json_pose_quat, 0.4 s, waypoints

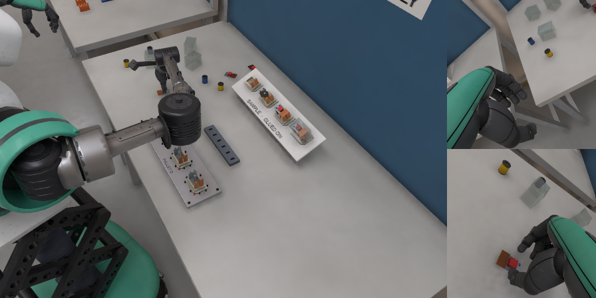R 562 55 31, 0 0 -100, 54 84 0, 16, tips 15 25 124, 16 69 125, 6 43 74, -10 41 66, -21 39 60. L 377 412 185, 1 0 -100, -97 26 -1, 39, tips 15 -20 124, 21 -74 125, 4 -74 125, -12 -75 122, -28 -77 109. Base. Camera -35 -720 846, 49 40 -77, 65 -76 2
{"right": {"position": [0.562, 0.055, 0.031], "rotation": [0.001, -0.281, -0.960, 0.002], "gripper": 0.016, "thumb": [0.015, 0.025, 0.124], "index": [0.016, 0.069, 0.125], "middle": [0.006, 0.043, 0.074], "ring": [-0.010, 0.041, 0.066], "little": [-0.021, 0.039, 0.060]}, "left": {"position": [0.377, 0.412, 0.185], "rotation": [0.003, -0.608, 0.794, -0.002], "gripper": 0.039, "thumb": [0.015, -0.020, 0.124], "index": [0.021, -0.074, 0.125], "middle": [0.004, -0.074, 0.125], "ring": [-0.012, -0.075, 0.122], "little": [-0.028, -0.077, 0.109]}, "base": [0.000, 0.000, 0.000]}

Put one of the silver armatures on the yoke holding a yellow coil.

{"right": {"position": [0.561, 0.053, 0.015], "index": [0.015, 0.069, 0.125], "middle": [0.006, 0.044, 0.074]}, "left": {"position": [0.376, 0.412, 0.186], "gripper": 0.040, "thumb": [0.015, -0.019, 0.124], "middle": [0.004, -0.075, 0.125], "little": [-0.027, -0.077, 0.109]}}
